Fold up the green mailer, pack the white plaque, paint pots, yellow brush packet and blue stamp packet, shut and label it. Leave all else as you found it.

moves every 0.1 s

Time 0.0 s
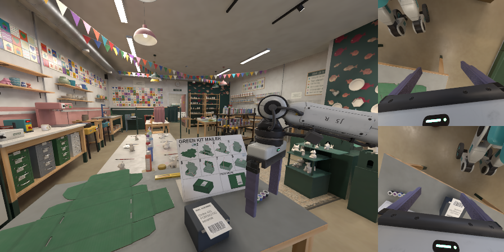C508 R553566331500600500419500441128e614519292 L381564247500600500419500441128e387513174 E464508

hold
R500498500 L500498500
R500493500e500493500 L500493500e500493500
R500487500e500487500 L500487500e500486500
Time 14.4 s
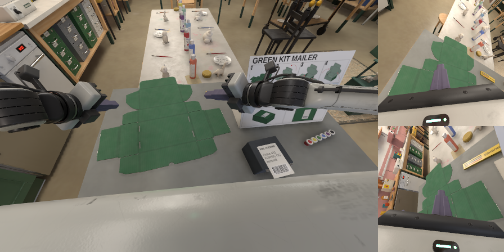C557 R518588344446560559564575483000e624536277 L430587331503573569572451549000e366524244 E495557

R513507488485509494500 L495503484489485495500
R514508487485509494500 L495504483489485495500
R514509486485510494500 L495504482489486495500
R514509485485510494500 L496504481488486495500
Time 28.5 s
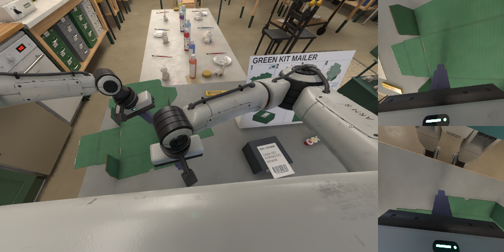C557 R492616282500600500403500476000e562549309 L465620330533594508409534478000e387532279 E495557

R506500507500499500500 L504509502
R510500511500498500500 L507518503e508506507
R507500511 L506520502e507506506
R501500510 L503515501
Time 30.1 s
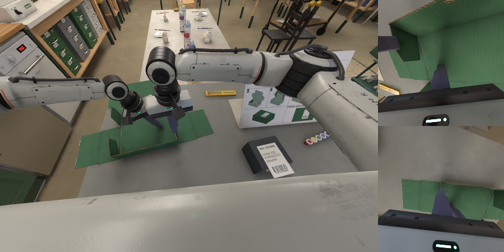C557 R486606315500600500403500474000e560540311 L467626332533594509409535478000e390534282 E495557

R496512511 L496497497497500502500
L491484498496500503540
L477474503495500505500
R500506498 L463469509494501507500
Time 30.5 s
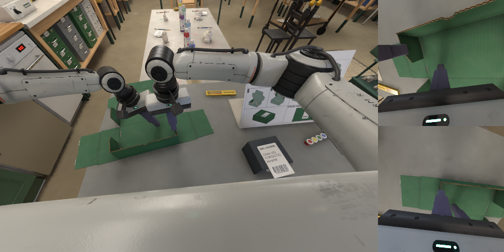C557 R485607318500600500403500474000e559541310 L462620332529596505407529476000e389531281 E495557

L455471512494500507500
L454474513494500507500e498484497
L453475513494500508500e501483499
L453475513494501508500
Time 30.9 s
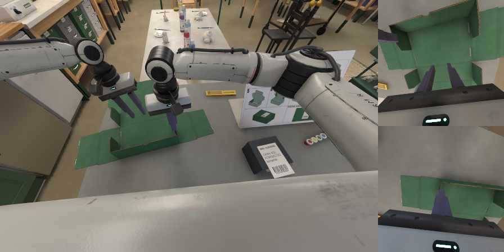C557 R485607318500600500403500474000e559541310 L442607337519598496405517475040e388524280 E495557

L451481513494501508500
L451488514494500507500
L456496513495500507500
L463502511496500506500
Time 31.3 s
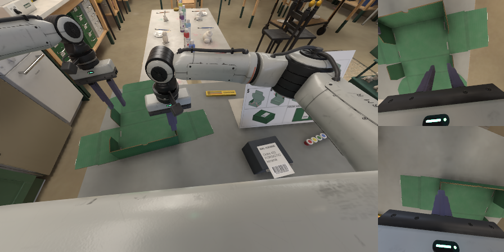C557 R485607318500600500403500474000e559541310 L424601342510599489404507474040e390523281 E495557

L473504508497500505500
L483503506e506499505
L492502503
L497501501500500501500
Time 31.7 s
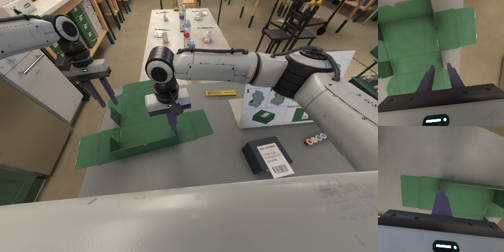C557 R485608318500600500403500474000e559541310 L413603345505599485403501474040e393524283 E495557

hold
L500500501
L500503502
L498515507496499499500
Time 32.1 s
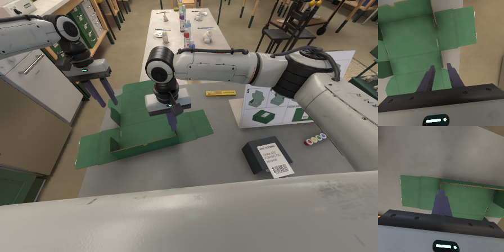C557 R485608318500600500403500474000e559541310 L413603345504599485403500474040e393524284 E495557

L497528511492498498500
L499531507494498498500
L501525500
L500514498500500500500
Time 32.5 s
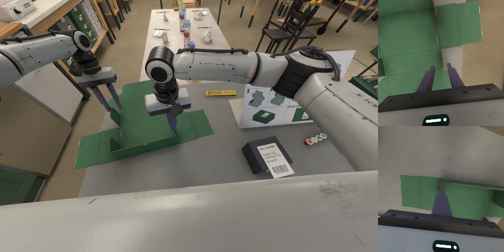C557 R485608318500600500403500474000e559541310 L413614348507597477404500472040e402533290 E495557

hold
hold
L500501500500500501460
L499501500
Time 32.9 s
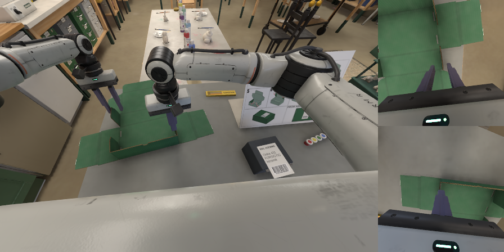C557 R485608318500600500403500474000e559541310 L413615348507597477404500472040e402534290 E495557

hold
hold
hold
hold
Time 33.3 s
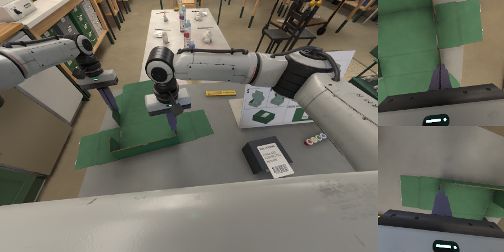C557 R485608318500600500403500474000e559541310 L413616347506597477404500472002e402534290 E495557

hold
L500497499505500501500
L501494496511500503500
L501492494515500504500e462477471
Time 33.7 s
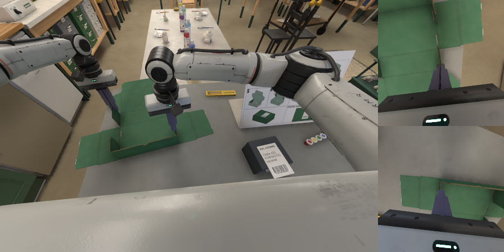C557 R484608318500600500403500474000e559541310 L413614347504599485404499472002e395530286 E495557

L502492492516500504500e466479470
L502492491517500504500e469484469
L502492491518500504500e473488470
L503493490517500504500
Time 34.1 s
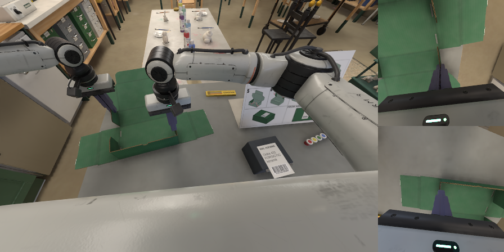C557 R484608318500600500403500474000e559541310 L414610343496599511404499472002e382522273 E495557

L503494490517500504500
L503495489517500505500
L503496489517500504500
L504497489517501504500
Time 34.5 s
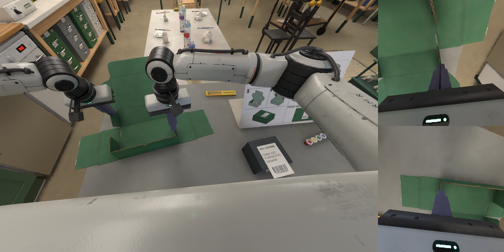C557 R484608318500600500403500474000e559541310 L415608338488592537404499471002e374522262 E495557

L504498488517501504500
L504499488517501504500
L504500488516501504500
L504501488516500504500
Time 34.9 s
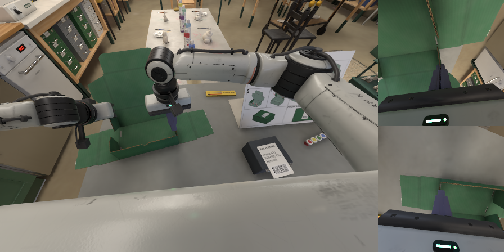C557 R485608318500600500403500474000e559541310 L417607333482578560404499472002e370527255 E495557

L504502488516500505500
Re501502500 L504503488516501505500e498524495
L504504488516501504500e498527495
L504505488516501504500e501530497
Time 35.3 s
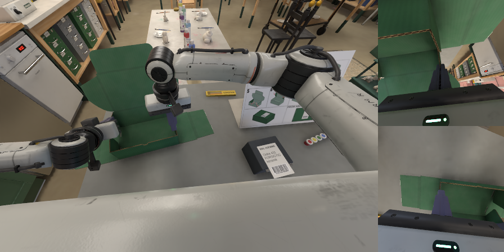C557 R484608318500600500403500474000e559541310 L418607328477560576404499471002e369537254 E495557

L504505489516501505500e503531499
L503506489516501505500e506533499
L503507489516501505500e508533499
L503508491513501503500e507528497
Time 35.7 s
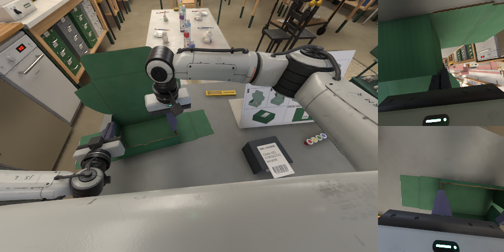C557 R484608318500600500403500474000e559541310 L420608322473533591404500472002e372551254 E495557

L502510495506500501500e505519497
R501501499502500501500 L501511499e502509497
R503492502506501504500
R510488509510502507500
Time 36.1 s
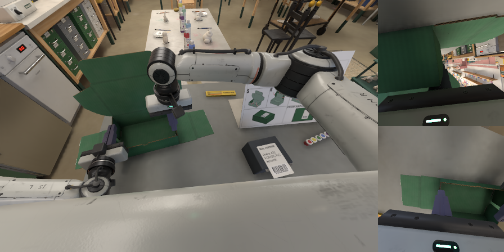C557 R485607318499600503403500474000e561540311 L420610321472526592404500471002e373556253 E495557

R519493519513502509500
R527500527515502509500
R531504530516502509500
R532506530516502510500
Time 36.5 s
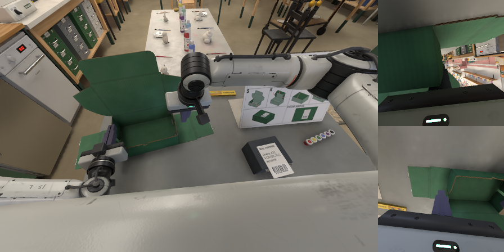C557 R496605328485595527403491477000e581541308 L420609321472526592404500471002e373556253 E495557

R532508530516502510500
R531510530516502510500
R530514530516502510500
R530516529516503510500
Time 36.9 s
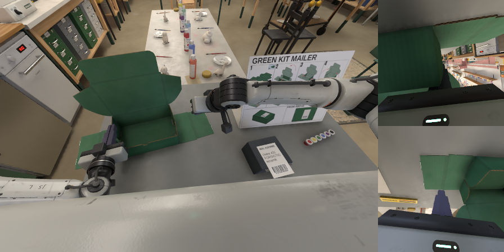C557 R510609341472582549405482476000e602547297 L420609321472526592404500471002e373556253 E495557

R531517528516503510500
R529516526516502509500e530514469
R526514524514502508500
R520511519511501506500
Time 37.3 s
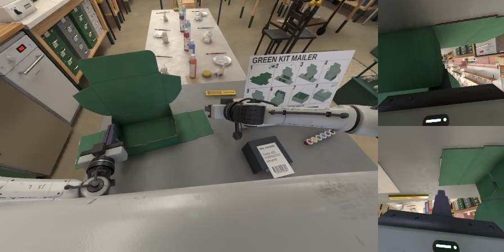C557 R521615351465567566406475475000e615553284 L420609321472526592404500471002e372556253 E495557

R514507513507501504500
R507504507504501502500
R502502504
hold
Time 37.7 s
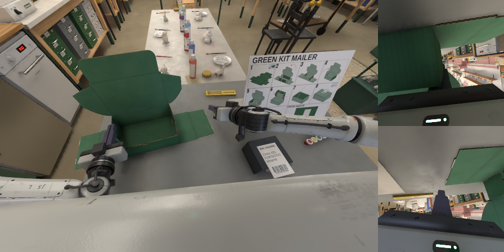C557 R526618355462558572408472473000e618556279 L420609321472526592404500471002e373556253 E495557

R500501501500500500500
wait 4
R499501501
hold
R499501501
hold
hold
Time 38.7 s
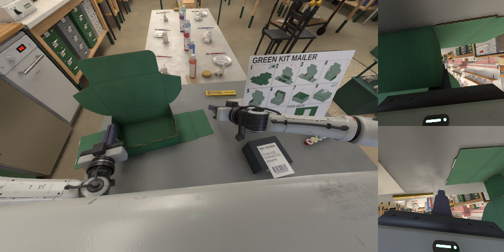C557 R526618356462558572408472473000e618556279 L420609321472526592404500471002e373556253 E495557

R498508499498500506500 L499511499499501497500
R497513499497500511500 L497511499500501495500
R496512499497500512500 L497511498500501493500
R494507498497500511500 L497511498500501494500
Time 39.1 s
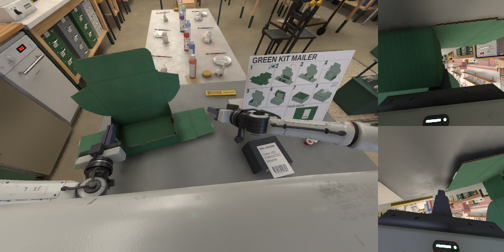C557 R525622355455555570412460475000e619559277 L419609321474526593404506472002e371555250 E495557

R489503497497500509500 L498511499499501496500
R485498497497500508500
R484486497498500507500 L501511500498500500500
R484475496498500506500 L502511500498500502500
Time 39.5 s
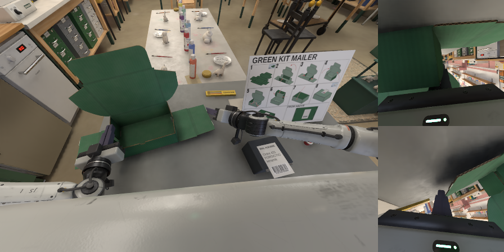C557 R521620354449552569417449477000e618561275 L419609321475526593404508472002e371555249 E495557

R475474493498499506500e497494508 L503511500497501503500
R469482491499498505500e491500511 L502511500497501503500
R473499493499499503500 L502511500497501503500
R479513494 L501511500498500502500
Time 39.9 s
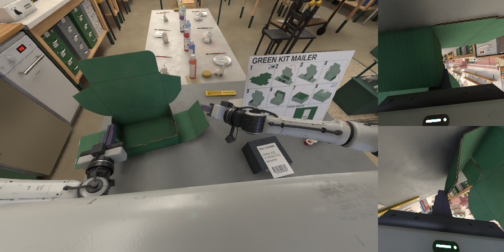C557 R511613351445550568421443478000e616561279 L420609321473526593404501472002e372556252 E495557

R486518496 L501511500498500501500
R487516495
R483507494
R479496492498498500540
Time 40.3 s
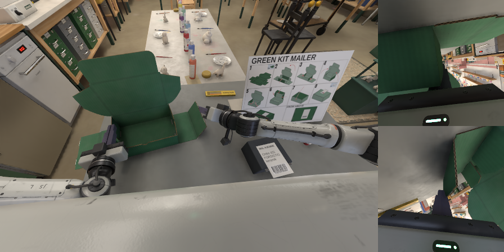C557 R509615351446549569421443479000e613565280 L420609322471526592404500470002e372557253 E495557

R473486491499498500540 L501511500
R474476494501499500540e488496516
R476477494500499499540
R475481494500499498540
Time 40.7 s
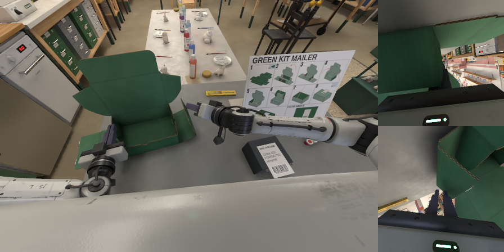C557 R500607348445549568421443478015e608563286 L420609322472526592404500471002e373557253 E495557

R474485494501500496523
R475489494502500494500
R478493495503500492500
R479497495503500491500
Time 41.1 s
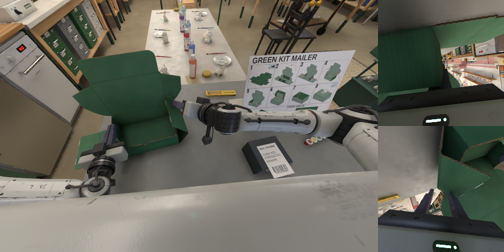C557 R489601345449552569417450476049e598564293 L420609321472526592404500471002e373557253 E495557

R474509493503500489500e462503519
R469520492503499487500
R473518493503500485500
R482512495503500484500
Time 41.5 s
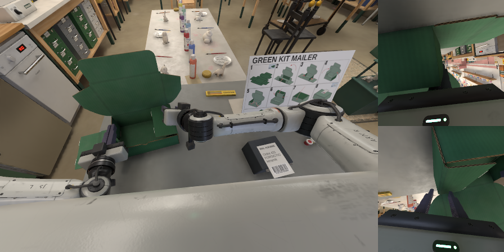C557 R478605341459557572409468474049e579566300 L420609321472526592404500471002e373557253 E495557

R491511498504500483500
R497512500505500483478
R499515502504500484500e475496505
R501518503503500486500e480497503
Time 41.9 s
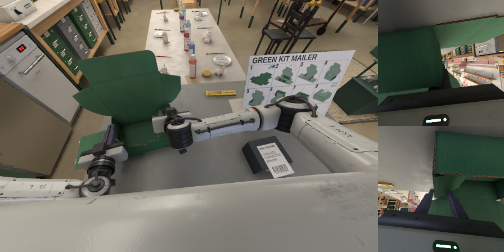C557 R475610341473560576404492472049e566565303 L420609321472526592404500471002e373557253 E495557

R504521505502500492500e491501500
R507522506500500497500e502506497 L501510500
R505523504498500500496e506508496 L501506500
R507518505 L501502500498502500512
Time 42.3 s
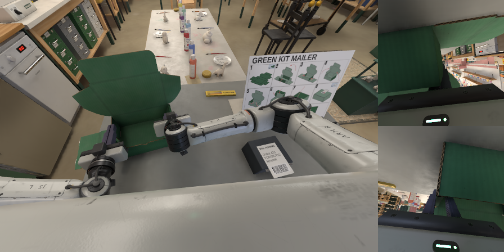C557 R477617342477560577404500472026e565567303 L420609321472526592404500471002e373557253 E495557

R507513504 L501501500
L501500500
R506509503499501498500
R506509503499501498496
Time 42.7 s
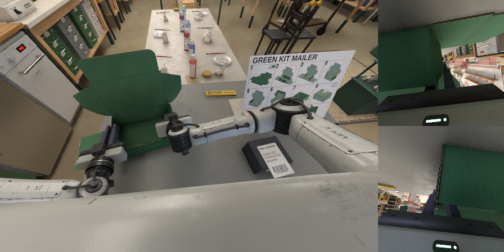C557 R478618343476559577404499471027e567567302 L421609321473528592404500472014e372556252 E495557

R506508503499501498509
R504508502499501498490
R504509501499502498490
R504509501499502498490
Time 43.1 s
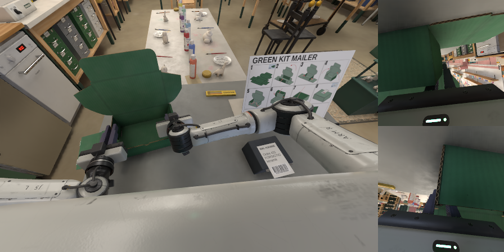C557 R478618343476559577404499471026e567567302 L421609321473528592404500472014e372556252 E495557

hold
R503506501499501499490
R502506501499501498490
R502506501499501498490
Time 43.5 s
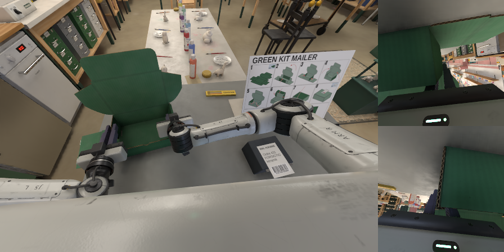C557 R478619343477559577404498472023e567567302 L420609321473528592404500472014e372556252 E495557

R502506501499500498490
R502506501499500498490 L499500501500500499500
L498493505499501498500
R501506501499501497490 L495486509497502496500
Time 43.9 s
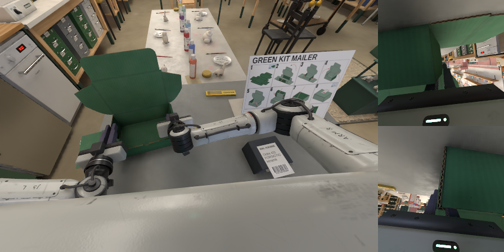C557 R479619343476559577404498472021e568568302 L420608322474529592404501473014e371554251 E495557

R501506501499501497490 L489483510494503494500
R502506501499500498490 L482485507493504492486
R506506500499501498500 L475494500493504491500
R512506499499502497491 L471506494493504491500
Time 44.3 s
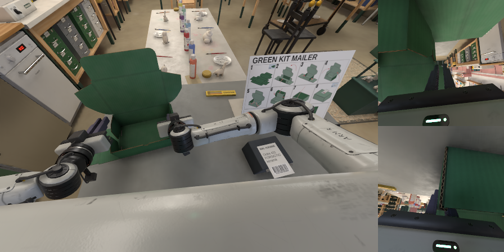C557 R479619343476559577404498472018e568568302 L414602325481538591403508476014e364541235 E495557

R520506497499503497491 L472517493493504491500
R527506495499504497492e514499498 L476524494493504491500
R531506495499505497493e516498498 L476526495493504492500
R532506495499505497493e518499497 L474525494493504492500
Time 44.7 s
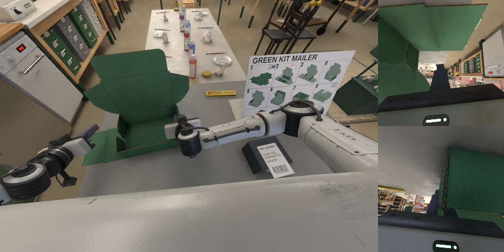C557 R487619341480559578403498476014e575568301 L403609322492549587404518480000e363535218 E495557

R530506495499504497493e518500496 L476520494493504493500
R527506496499504497500e515500496 L479514494494503494500
R521506497 L485509496496502495500
R514506498498502498495 L490506497498501497500
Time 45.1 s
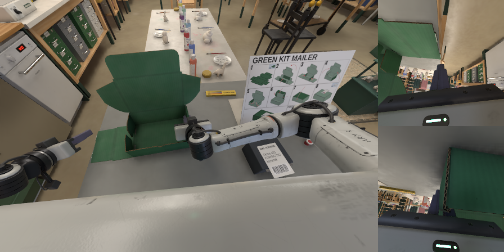C557 R498619340485559579402499481010e582567299 L392617319502557582405527483000e363532211 E495557

R508506498498502499495
R504506499498502499495
R503506499
hold
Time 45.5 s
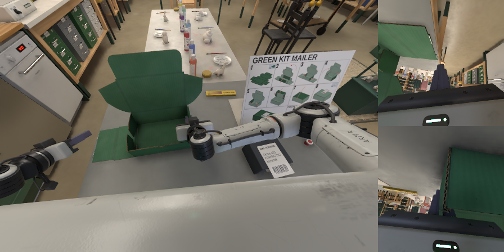C557 R500619339486559579401500483009e582567299 L391618318503558582405528484000e363532210 E495557

hold
hold
R502506500498500503500 L499507503501500494500
R501505502497500505500 L499513505502500489500
R501505502497500506500 L502512504502500488500
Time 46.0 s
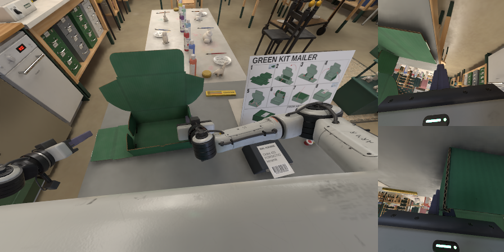C557 R500619340484559579402496483009e584567298 L390620320507556583408535484000e363533212 E495557

R501505502497500506500 L506508502501500488500
L512503502501500490500
L516498503501500492500
R500505500498500499500 L515486503501500493500
